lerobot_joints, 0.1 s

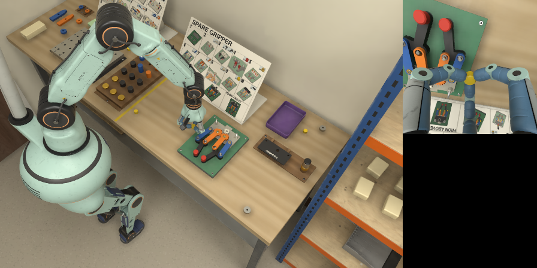R joints 41 30 112 9 34 -123, 330 -297 92, -1 1 -100, 26 97 1, 13, tips 0 -14 131, 13 7 132, -12 7 132. Torso joints 287. Base. Camera -306 -857 1322, 43 35 -83, 64 -77 0
{"j1.pos": 40.6, "j2.pos": 29.5, "j3.pos": 112.4, "j4.pos": 8.8, "j5.pos": 33.8, "j6.pos": -122.8, "grip.pos": 9, "thumb_x.pos": 0.0, "thumb_y.pos": -14.4, "thumb_z.pos": 131.4, "index_x.pos": 13.1, "index_y.pos": 7.4, "index_z.pos": 131.6, "middle_x.pos": -11.8, "middle_y.pos": 6.6, "middle_z.pos": 131.6, "t1.pos": 286.5, "forward.pos": 0.0, "left.pos": 0.0, "turn_left.pos": 0.0}

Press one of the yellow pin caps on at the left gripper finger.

{"j1.pos": 41.7, "j2.pos": 34.7, "j3.pos": 109.8, "j4.pos": 9.0, "j5.pos": 30.7, "j6.pos": -124.3, "grip.pos": 0, "thumb_x.pos": 0.0, "thumb_y.pos": -3.9, "thumb_z.pos": 125.0, "index_x.pos": -1.4, "index_y.pos": -1.2, "index_z.pos": 120.8, "middle_x.pos": 2.9, "middle_y.pos": -0.8, "middle_z.pos": 120.6, "t1.pos": 286.5, "forward.pos": 0.0, "left.pos": 0.0, "turn_left.pos": 0.0}
